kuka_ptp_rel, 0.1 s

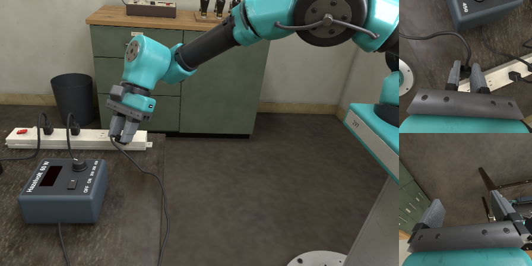R joints -14 12 112 -22 63 25, 503 -263 371, 0 0 -100, 0 100 0, 94. L joints -20 74 61 -58 59 -59, 831 30 76, 28 40 -87, 90 -42 9, 23. Camera 688 620 447, -6 -85 -52, -100 2 7

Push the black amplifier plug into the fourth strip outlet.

L: PTP_REL {A1 -0.25, A2 -0.16, A3 1.81, A4 -4.72, A5 0.26, A6 1.23}
L: GRIP(0.0)
